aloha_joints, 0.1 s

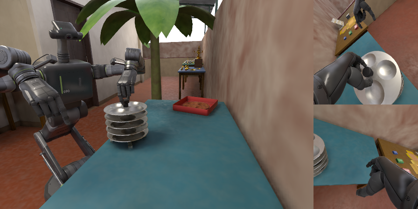R joints 105 60 -76 95 -99 72 -140, 589 -292 214, 0 21 -98, 100 0 0, 56, tips 15 -1 124, 15 95 125, 6 44 74, -10 40 66, -22 39 59. L joints 106 21 -78 75 99 -69 -12, 588 -2 203, 0 0 -100, -41 91 0, 27, tips 15 -17 124, 14 -75 125, 7 -44 68, -10 -40 61, -21 -40 55. Torso joints 177. Base. Camera 1155 -502 407, -58 76 -30, 80 60 -3
[1.844, 0.375, -1.368, 1.307, 1.731, -1.196, -0.216, 0.28, 0.015, -0.017, 0.124, 0.014, -0.075, 0.125, 0.007, -0.044, 0.068, -0.010, -0.040, 0.061, -0.021, -0.040, 0.055, 1.829, 1.051, -1.323, 1.658, -1.729, 1.252, -2.442, 0.58, 0.015, -0.001, 0.124, 0.015, 0.095, 0.125, 0.006, 0.044, 0.074, -0.010, 0.040, 0.066, -0.022, 0.039, 0.059, 0.177, 0.000, 0.000, 0.000]

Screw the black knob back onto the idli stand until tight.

[1.924, 0.398, -1.478, 1.472, 1.474, -1.154, 0.411, 0.28, 0.015, -0.017, 0.125, 0.014, -0.075, 0.125, 0.006, -0.044, 0.074, -0.010, -0.040, 0.064, -0.021, -0.038, 0.058, 1.828, 1.051, -1.323, 1.656, -1.729, 1.251, -2.444, 0.58, 0.015, -0.002, 0.124, 0.014, 0.095, 0.125, 0.006, 0.044, 0.074, -0.010, 0.040, 0.066, -0.021, 0.039, 0.059, 0.177, 0.000, 0.000, 0.000]
